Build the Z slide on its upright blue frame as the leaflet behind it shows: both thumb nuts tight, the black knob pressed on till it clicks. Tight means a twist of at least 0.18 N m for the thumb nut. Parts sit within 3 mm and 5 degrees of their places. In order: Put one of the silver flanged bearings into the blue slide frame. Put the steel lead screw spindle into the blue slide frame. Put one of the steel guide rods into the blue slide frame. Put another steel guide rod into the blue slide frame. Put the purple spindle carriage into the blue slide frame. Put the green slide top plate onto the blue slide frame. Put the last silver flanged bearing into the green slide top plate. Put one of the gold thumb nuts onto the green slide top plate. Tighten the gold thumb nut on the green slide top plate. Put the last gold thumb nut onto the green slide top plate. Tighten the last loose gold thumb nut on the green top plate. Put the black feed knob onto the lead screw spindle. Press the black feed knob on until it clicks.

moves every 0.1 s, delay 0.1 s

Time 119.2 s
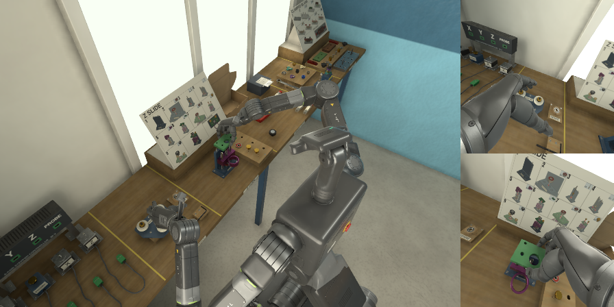C549 R488740479481595475420500560035t516512624i514579625m507545563r490543556l478542551e594689493 L436736390504564577600500495096t515512623i521394624m504394625r487393622l472396602e469751288

hold
hold
R500500500
R500502500
R500504500e499500500
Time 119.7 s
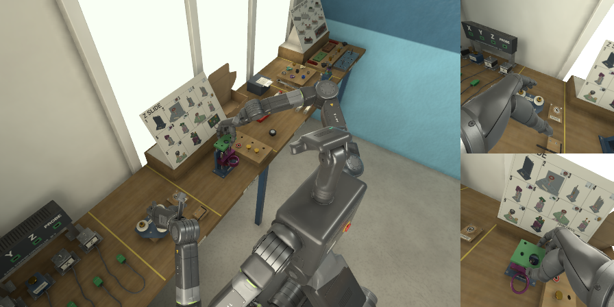C549 R487741479481595475420500560035t516512624i514579625m507545563r490543556l478542551e594689493 L436736390504564577600500495096t515512623i521394624m504394625r487393622l472396602e469751288

R501504500e500500500
R501504500500499500500e499500500
R500505500e499500500
R500505500e499500500
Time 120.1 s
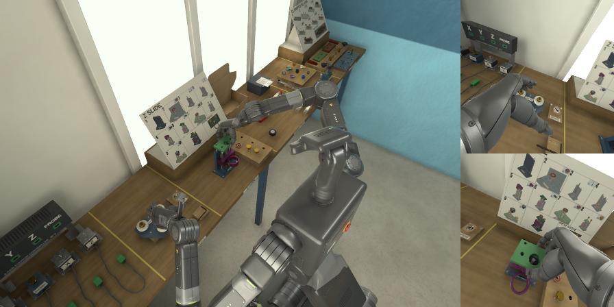C549 R487743479482595475420500560035t516512624i514579625m507545563r490543556l478542551e593689493 L436736390504564577600500495096t515512623i521394624m504394625r487393622l472396602e469751288

R501505500e499504501
R501504500e500503501
R501505500
R501505500
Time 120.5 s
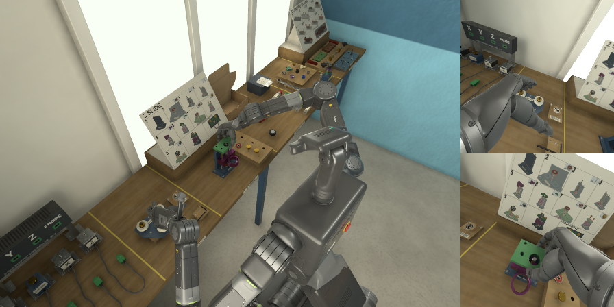C549 R487746479482595475420500560035t516512624i514579625m507545563r490543556l478542551e593690493 L436736390504564576600500495096t515512623i521394624m504394625r487393622l472396602e469751288

R501505499
R501505500
R501505500
R501505500
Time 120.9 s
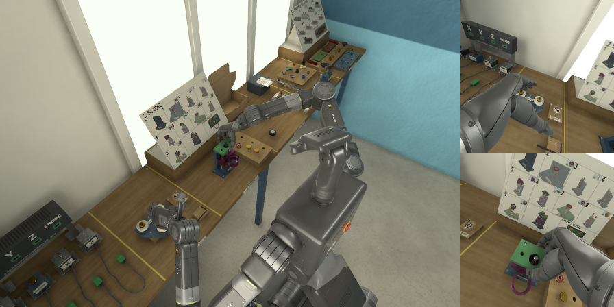C549 R487748479482595475420500560035t516512624i514579625m507545563r490543556l478542551e593691494 L436736390504564576600500495096t515512623i521394624m504394625r487393622l472396602e469751288

R501505500
R501504500
R501503500
R501502500
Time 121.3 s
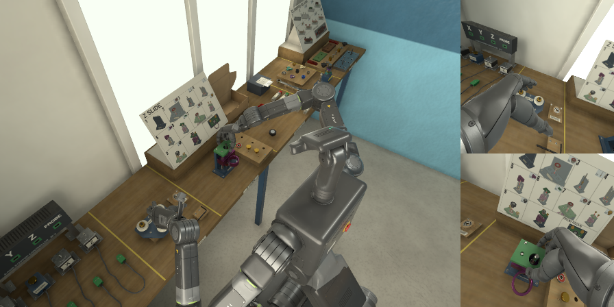C549 R487751479482595475420500560035t516512624i514579625m507545563r490543556l478542551e592692494 L436736390504564576600500495096t515512623i521394624m504394625r487393622l472396602e469751288

R501501500
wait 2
Rt500513499i502487499
Rt500502500i500498500
Rt500499500i500501500
Rt500499500i500501500
Rt500498500i500502500
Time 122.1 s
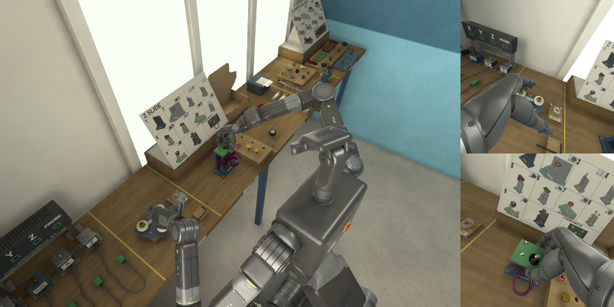C549 R487751479482595475420500560038t516510624i514581625m507545563r490543556l478542551e592692494 L436736390504564577600500495096t515512623i521394624m504394625r487393622l472396602e469751288

R501500500t500498500i500502500
Rt500493500i500508500m500499503r500498502l500499502
Rt499493500i500509500m500498507r500499504l500499503
Rm500498508r500498507l501497504
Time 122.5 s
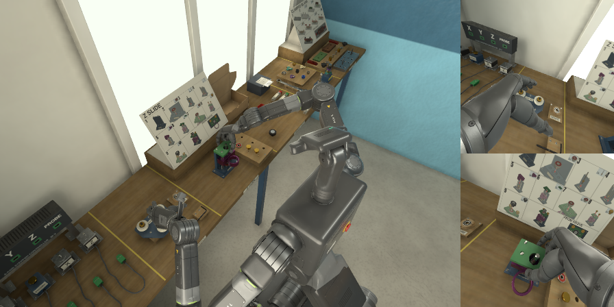C549 R487751479482595475420500560045t516506625i514587625m507544564r490542557l478541552e592693494 L436736390504564577600500495096t515512623i521394624m504394625r487393622l472396602e469751288

Rm500499507l501499505
R501495500i501501500m500501505r500500504
R501484500r500500502l500500503
R504473504r500500502
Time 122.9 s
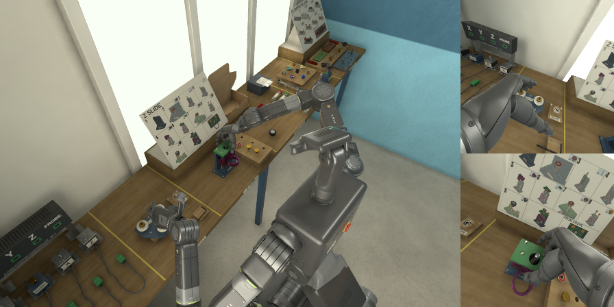C549 R487751479482595475420500560050t515502625i515591625m507543572r490541563l479539557e592692494 L436736390504564577600500495096t515512623i521394624m504394625r487393622l472396602e469751288

R512467514l500500502
R519469522r500500502
R521477525r500499501
R517486520
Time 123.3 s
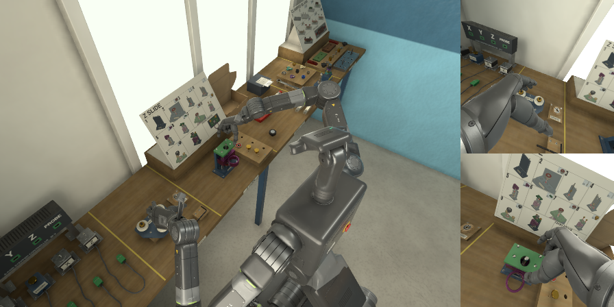C549 R490740484482595475420500560051t515502624i515591625m507544574r490541565l478539559e598689494 L436736390504564577600500495096t515512623i521394624m504394625r487393622l472396602e469751288

R509494511
hold
R500499500
hold
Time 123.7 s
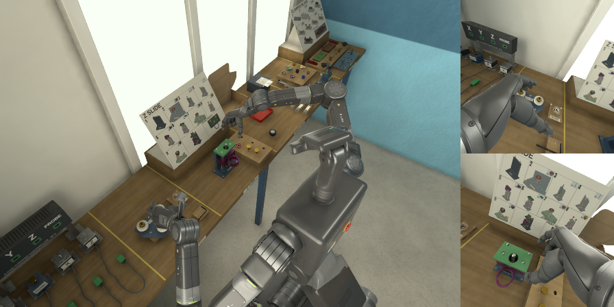C549 R495736489482595475420500560051t515502624i515591625m507544574r490540566l478539559e602690494 L436736390504564576600500495096t515512623i521394624m504394625r487393622l472396602e469751288

hold
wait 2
Rt500498500i500503500
Rt500493500i500508500
Rt500488499i500512499
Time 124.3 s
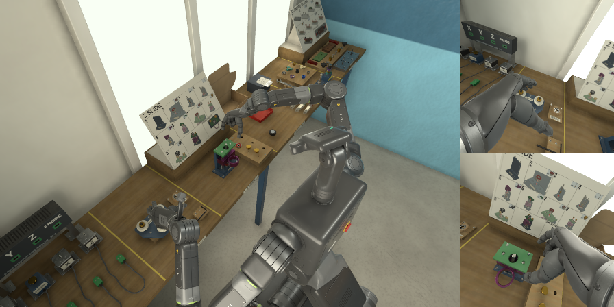C549 R495736489482595475420500560053t515501625i515593626m507544574r490540566l478539559e602690494 L436736390504564577600500495096t515512623i521394624m504394625r487393622l472396602e469751288

Rt500489498i500510498
hold
Rt500497499
Ri500503499
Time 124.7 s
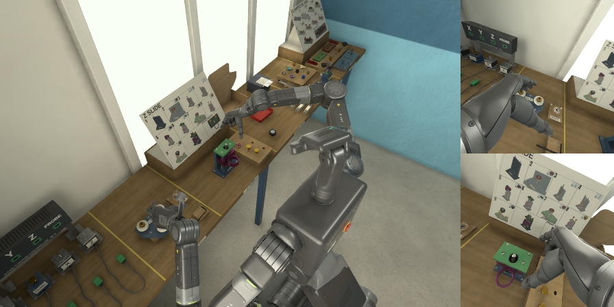C549 R495736489482595475420500560069t515489623i515602625m507544574r490540566l478539559e602690494 L436736390504564577600500495096t515512623i521394624m504394625r487393622l472396602e469751288

hold
hold
hold
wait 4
R503505504501504500500t500508502i500498501e501497499
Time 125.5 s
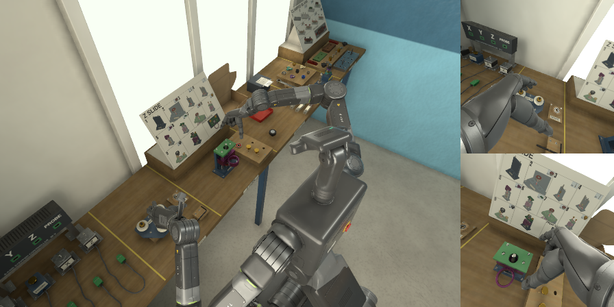C549 R495736489482595475420500560071t515488623i515604624m507544574r490540566l478539559e602690494 L436736390504564576600500495096t515512623i521394624m504394625r487393622l472396602e469751288

R505511508501509499500t500514502i500492501
R507518513502514498500t500515500i500488501
R509523516502517498500t500512495i500488498
R510525517502519498500t500511488i500489491
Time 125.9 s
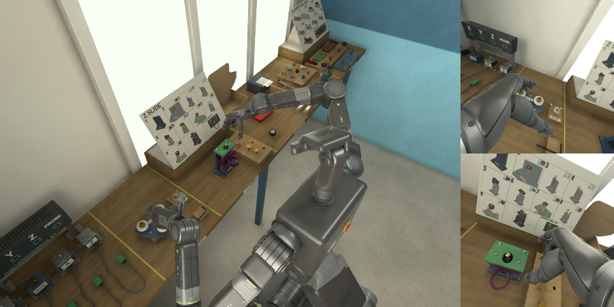C549 R496741493480596480429500570051t515503624i515594625m507544574r490540566l478539559e602689494 L436736390504564577600500495096t515512623i521394624m504394625r487393622l472396602e469751288

R510526518502519497500t501511484i500488484
R510525518502519497500t501508492i500493493
R509525518502519497500t500505500i501493496m500500499r500500499l500500499
R509525517502519497500t500501497i501498495m499500501r500500501l501500500
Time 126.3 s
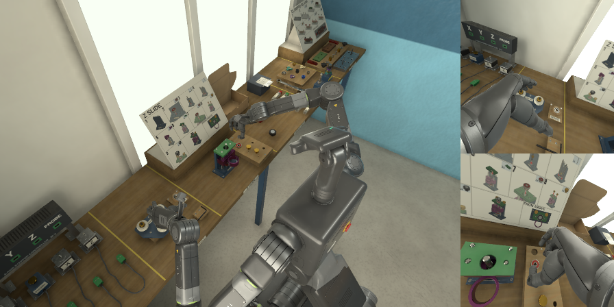C549 R500752501479597488450500587032t516515610i515580614m507544574r490540566l478539559e601691494 L436736390504564576600500495096t515512623i521394624m504394625r487393622l472396602e469751288

R509525516503519497500t499501498i500498499m499500500r499500500e485502500
R508526513502517498500t500506497i500496500m500500498r500501498l500500498
R506527511502514498500t500499499i500501499m500499500r500500501l500500501
R505531508501508499500t500501500i500497496m500499500r500500499l500499500
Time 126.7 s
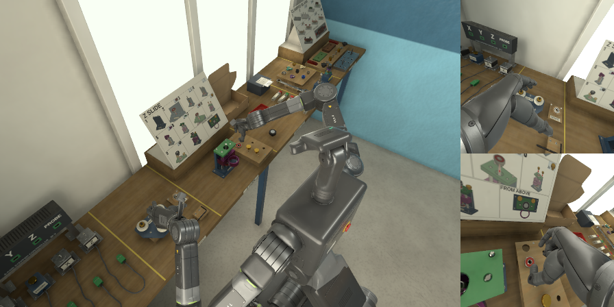C549 R503764508481598496475499597025t516519609i516575611m506544573r490540565l479539558e594694495 L436736390504564576600500495096t515512623i521394624m504394625r487393622l472396602e469751288

R503535505t500497498i499504497m500500502r500500501l500500501
R502531502t500500499i500501500
R501524500t500498498i500502499r500500501
R501513500
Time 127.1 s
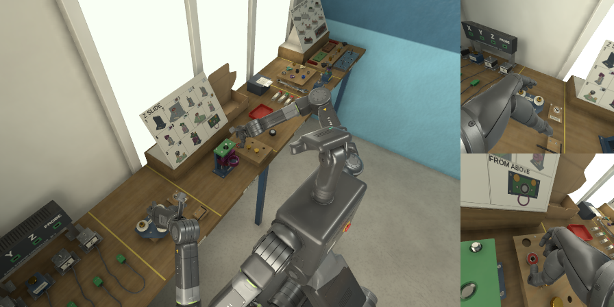C549 R504776509481598497477499597028t516517607i516577609m506544574r490540566l478539559e592699496 L436736390504564576600500495096t515512623i521394624m504394625r487393622l472396602e469751288

Rt500499500
hold
hold
R501502499
R501506499
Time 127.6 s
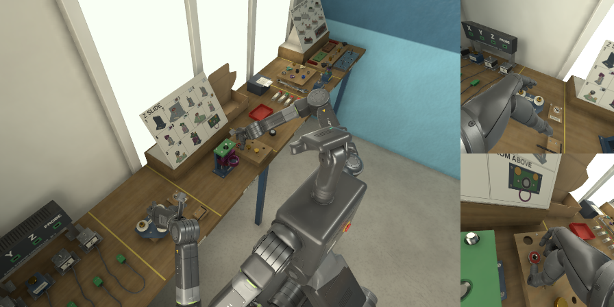C549 R504778509481598497477499597030t516516607i516578607m506544574r490540566l478539559e592701496 L436736390504564577600500495096t515512623i521394624m504394625r487393622l472396602e469751288

R501510499
R501510500499501500500
R500508500
R500505500500500500500
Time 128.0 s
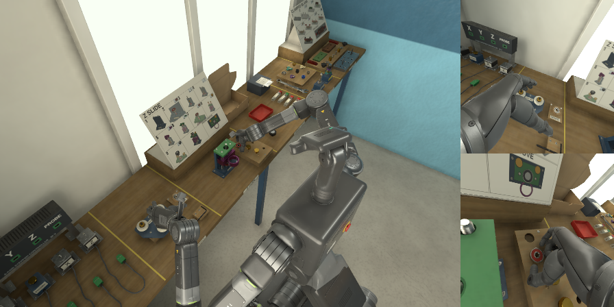C549 R504782509481598496478499598030t516516607i516578607m506544574r490540566l478539559e591703496 L436736390504564576600500495096t515512623i521394624m504394625r487393622l472396602e469751288

hold
R501502500
Rt501504499i500497500
Rt501506499i500495500
hold
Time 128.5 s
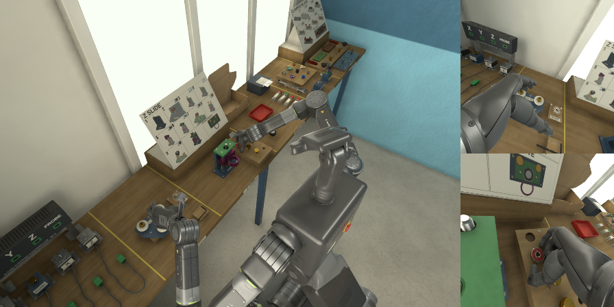C549 R504783509481598496478499597027t516518606i516576607m506544574r490540566l478539559e590704496 L436736390504564577600500495096t515512623i521394624m504394625r487393622l472396602e469751288

Ri501495500
Ri500495500
Ri500495500
Rt500497501i501495500
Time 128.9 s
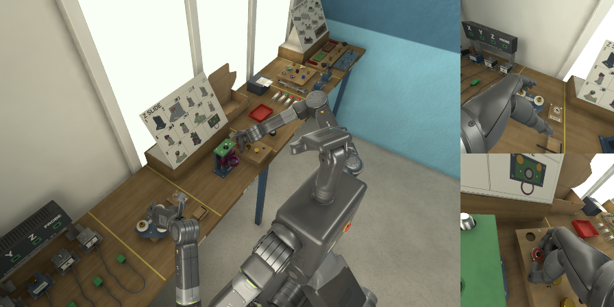C549 R504783509481598496478499597020t517522606i517569608m506544574r490540566l478539559e590704496 L436736390504564577600500495096t515512623i521394624m504394625r487393622l472396602e469751288

Rt499499500i500499499
Rt500501500i501497499m500500498r500500498l501500499
Rt500504500i501496498m500500497r500500497l501500497
Rm500500497
R501497499t500506499i501493498m500500497r500500497l501500497
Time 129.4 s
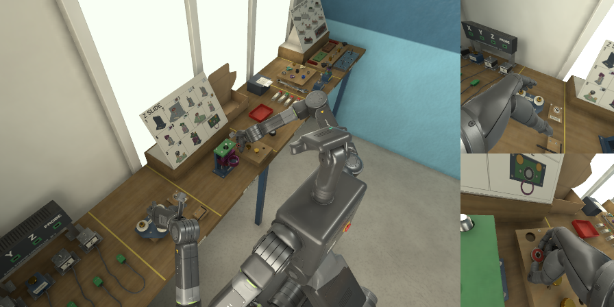C549 R504783509481598496478499597018t517523606i518568607m506544572r490540564l479539557e590704496 L436736390504564577600500495096t515512623i521394624m504394625r487393622l472396602e469751288

R501493500m500500497r500500497
R501486500t500504499m500500497l500500498
R500477499t500502499i500495498m500500497r500500497l500500498
R497467493t500501499i500496499m500500497r500501498l500501498e502482497
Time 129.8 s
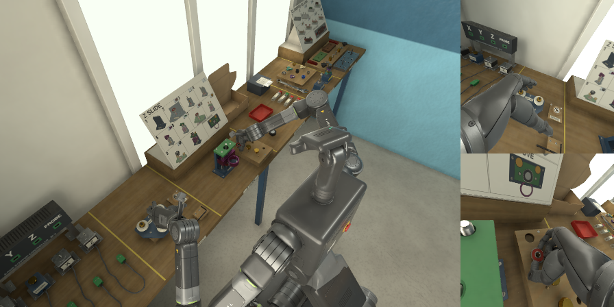C549 R504780509481598497478499597017t517524607i518568608m506544569r490540561l479539555e591702496 L436736390504564576600500495096t515512623i521394624m504394625r487393622l472396602e469751288

R494458487e498476495
R492451482t500502499i501495498l500501499
R490447479t500503499i501494498m500501498r499501499l500501499
R488444477r499501498
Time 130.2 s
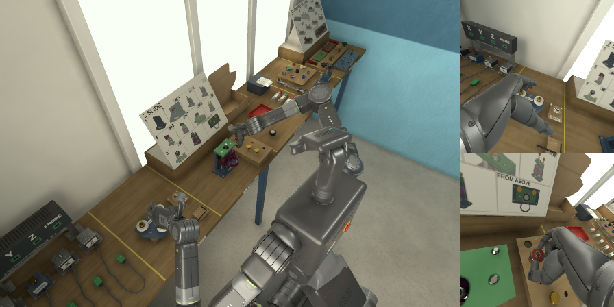C549 R501763503481598497478499597017t517524607i517568608m506544566r490541559l479541553e591692494 L436736390504564576600500495096t515512623i521394624m504394625r487393622l472396602e468751288

R488447474t499504498i501493497m500501498l500501499
R485453469t499505498m500500498r500501498l500501499
R482462463
R479478459r500501499l500500499e470481485
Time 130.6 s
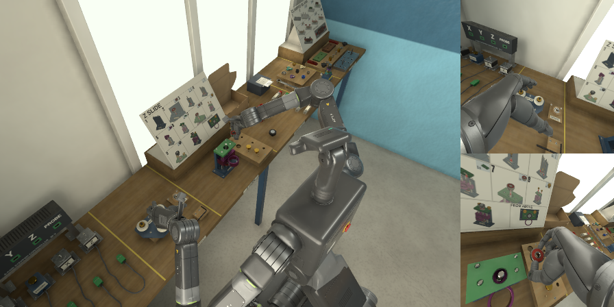C549 R496745494481598497478499597018t517524607i517568608m506545564r490542557l478542552e587684491 L436736390504564577600500495096t515512623i521394624m504394625r487393622l472396602e468751288

R479493459r500501499
R486504472
R494510488
R500507498t500504498i501494498
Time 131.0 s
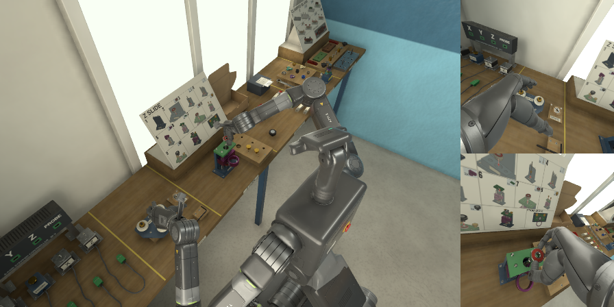C549 R488741478481598497478499598018t517524607i517568608m506545563r490543556l478542551e575680485 L436736390504564577600500495096t515512623i521394624m504394625r487393622l472396602e469751288

Rt500501499i501496499
Rm500500502r500500501l501499501
Rm500500503r500499502l501499502
R501499500r500499503
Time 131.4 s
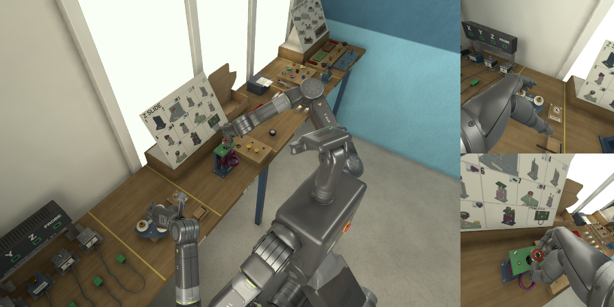C549 R488742478481598497478499597018t517524607i517568608m506545563r490543556l478542551e575680485 L436736390504564576600500495096t515512623i521394624m504394625r487393622l472396602e469751288

R501500501l500500502
R501501501
R501503501
R501504501
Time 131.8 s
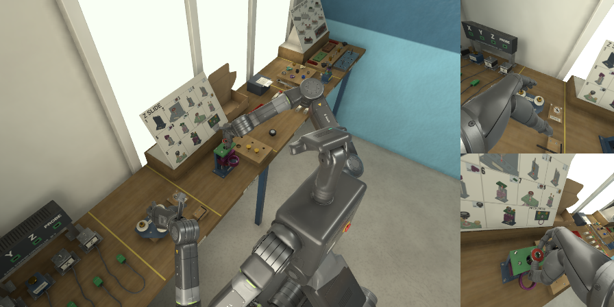C549 R488743478481598497478499597018t517524607i517568608m506545566r490542559l478541553e575680485 L436736390504564577600500495096t515512623i521394624m504394625r487393622l472396602e469751288

R501505500
R502505500
R502505500
R502505501
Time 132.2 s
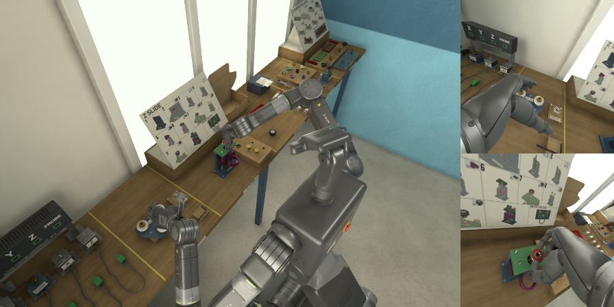C549 R488745478481598497478499597018t517524607i517568608m506545566r490542559l478541554e575681486 L436736390504564577600500495096t515512623i521394624m504394625r487393622l472396602e469751288

R501505501m500499501
R501506500
R501506500
R501505500
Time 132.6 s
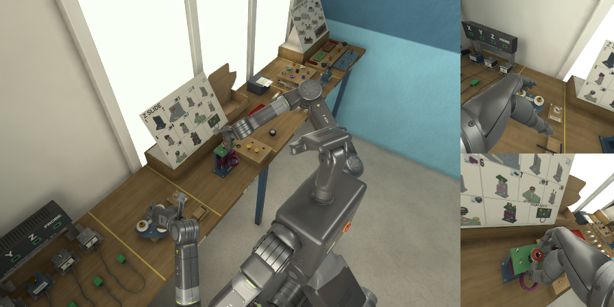C549 R488748478481598497478499597017t517524607i517568608m506544567r490542559l478541554e574683486 L436736390504564577600500495096t515512623i521394624m504394625r487393622l472396602e469751288

R501505501
R502505501
R502505500
R501505500
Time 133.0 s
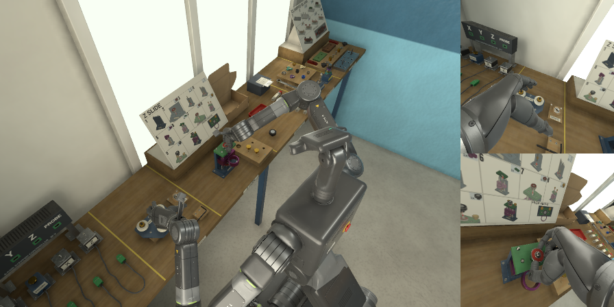C549 R488750478481598497478499597017t517524607i517568608m506544567r490542559l478541554e574684486 L436736390504564577600500495096t515512623i521394624m504394625r487393622l472396602e469751288

R501505500
R501504501
R501503501
hold
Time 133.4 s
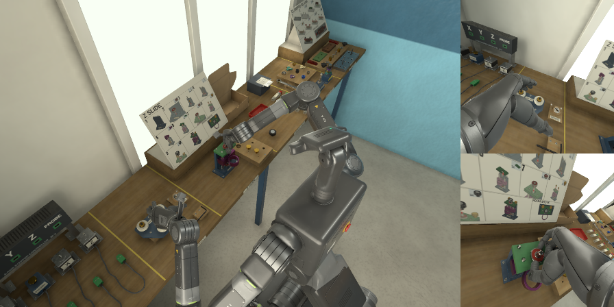C549 R488752478481598497478499597017t517524607i517568608m506544567r490542559l478541554e573685487 L436736390504564577600500495096t515512623i521394624m504394625r487393622l472396602e469751288

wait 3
Rt500500499i500498499
Rt500499500i500500501
Ri500501500
R501500500t500498500i500502500
Rt500498500i500503500
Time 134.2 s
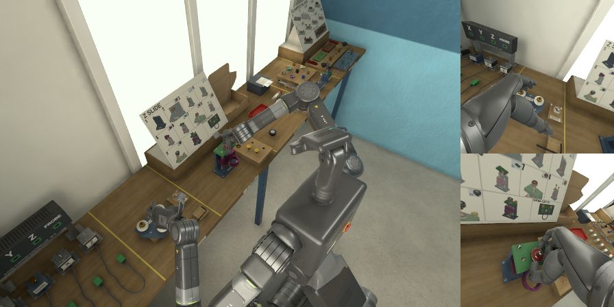C549 R488752478481598497478499597019t517523606i517569608m506544567r490542559l478541554e573685487 L436736390504564577600500495096t515512623i521394624m504394625r487393622l472396602e469751288

Rt499496500i499504500
Rt498495500i499505500
hold
Rt500497501i500504501
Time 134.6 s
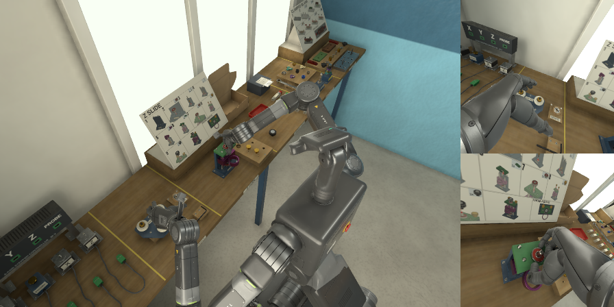C549 R488752478481598497478499597024t516519606i517572608m506544567r490542559l478541554e573685487 L436736390504564577600500495096t515512623i521394624m504394625r487393622l472396602e469751288

hold
R502494500
R502484501t500498500
R510475506t500501500i500498499m500500508r500498507l501498506
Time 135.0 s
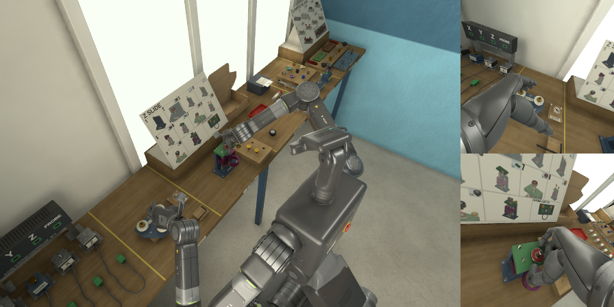C549 R488752478481598496478499597028t516517607i517576609m506544567r490542559l478541554e573685487 L436736390504564577600500495096t515512623i521394624m504394625r487393622l472396602e469751288

R523472513t500505499i500495498m500500506r500499506l501498505
R531477517t500502500i499499499m500500506r500499505l500499505
R529483516t500501500r500500502e533493505
R519491511i500502500l500500501
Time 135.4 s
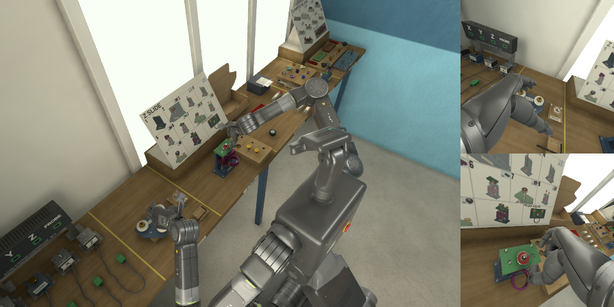C549 R497742483481598497478499597024t516519606i516573607m506543574r490540565l479539559e586681489 L436736390504564577600500495096t515512623i521394624m504394625r487393622l472396602e469751288

R508496504
R502499501
hold
hold
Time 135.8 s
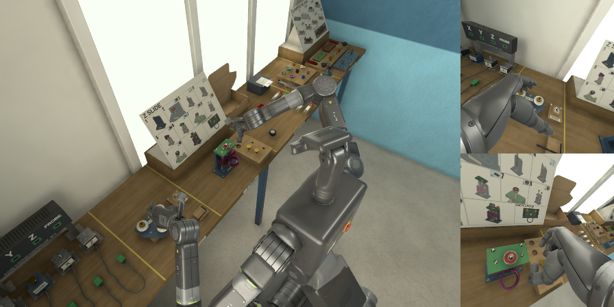C549 R500740485481598497478499597025t516519607i517575607m506543574r490540566l478539560e588680489 L436736390504564577600500495096t515512623i521394624m504394625r487393622l472396602e469751288

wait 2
Rt501500501i500501503m500500501
Rt501495509i500508512m499501513
Rt503485516i503520517m498517537
Rt499476515i503530511m499541547
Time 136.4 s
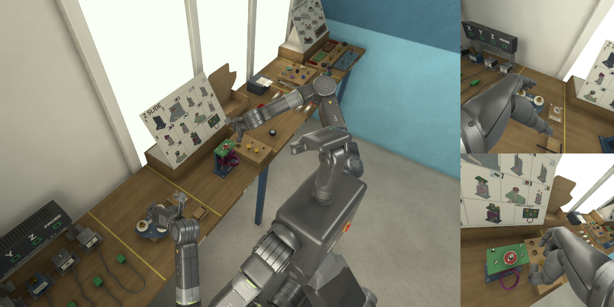C549 R500740485481598497478499597031t517516612i516581616m506543583r490540566l478539560e588680489 L436736390504564577600500495096t515512623i521394624m504394625r487393622l472396602e469751288

Rt498476507i506519505m501554534
Rt498484501i505505501m502542514
Rt499493499i504501500m501522501
Rm500512500
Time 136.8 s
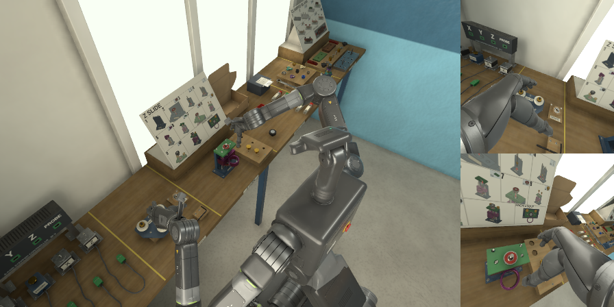C549 R500740485481598497478499597093t516491624i522604625m506594626r490540566l478539560e588680489 L436736390504564577600500495096t515512623i521394624m504394625r487393622l472396602e469751288

Rt499499500m500507500
hold
Rt500499500
Rt500501501i500497501
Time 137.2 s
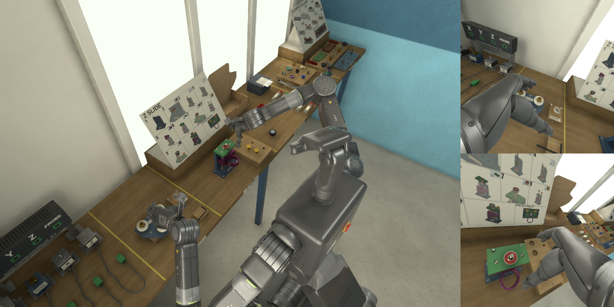C549 R500740485481598497478499597096t515488623i524606624m506606626r490540566l478539560e588680489 L436736390504564577600500495096t515512623i521394624m504394625r487393622l472396602e469751288

R507503503500501499500t500507501i500491501m500494500
R515509506500503497500t500512501i500486501m500489500
R527516511500505495500t500514501i500488500m500489500
R536522515501507493500i500489500m500489500
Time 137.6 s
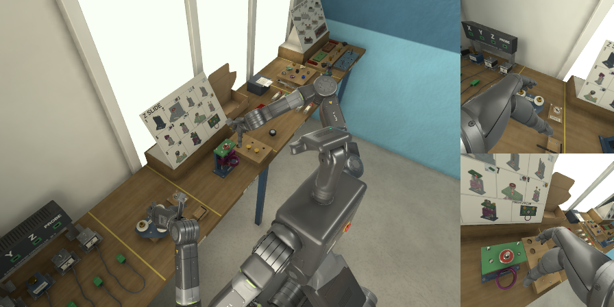C549 R503743487484599497480499598085t515496624i524594626m506598626r490540566l478539560e590681489 L436736390504564577600500495096t515512623i521394624m504394625r487393622l472396602e469751288

R542526518501507492500i500489500m500489500
R543528518501508491500t500503498i500489500m500488500
R539530516500507492500t500508500i500489500m500488500
R532533513500506493500t500512500i500495500m500488500e511510504
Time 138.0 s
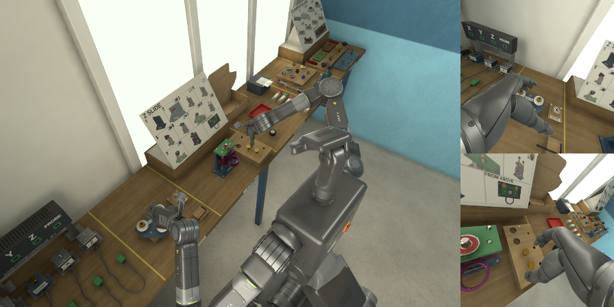C549 R520753494494600500490500600062t515505624i524580626m506584626r490540566l478539560e597685492 L436736390504564577600500495096t515512623i521394624m504394625r487393622l472396602e469751288

R522532509500504495500t500512500i500495500m500495500
R510528504t500510500i500496500m500494500
R503519501t500501499m500497499
R500509500t500504499i500494499m500493499r500500498l501500498
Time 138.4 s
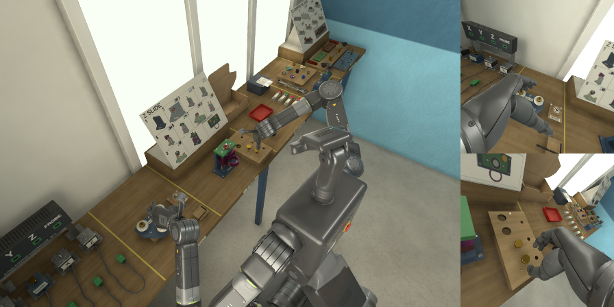C549 R527766497500600500495500600040t515519625i524573626m506574626r490540566l478539560e600689494 L436736390504564577600500495096t515512623i521394624m504394625r487393622l472396602e469751288

Rt500502500i500499500m500499500r499500500l501500500
Rt500504500i500499500m500499500r500500499
Rt500500501i500502500m500502500r500500501l500500501
Rt500501500
hold
R500499500
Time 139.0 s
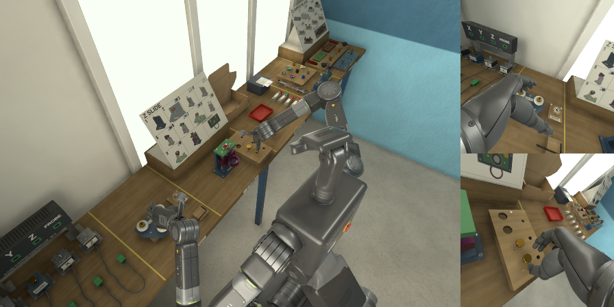C549 R527767497500600500495500600035t515522624i524572625m506573625r490540566l479539560e599690494 L436736390504564577600500495096t515512623i521394624m504394625r487393622l472396602e469751288

hold
R500499500
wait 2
R500506501
R501513500
R501519500
R501521500
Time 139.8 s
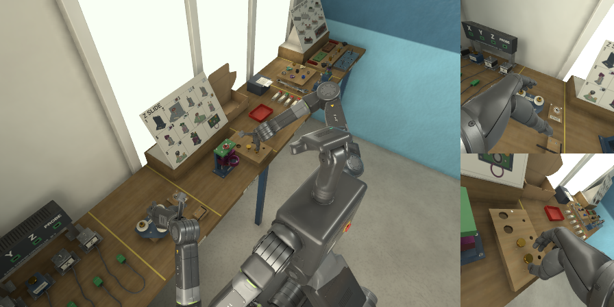C549 R527770497500600500495500600035t515522624i524572625m506573625r490540566l479539560e598693495 L436736390504564577600500495096t515512623i521394624m504394625r487393622l472396602e469751288

R500517500
R501512500
R501506500
hold
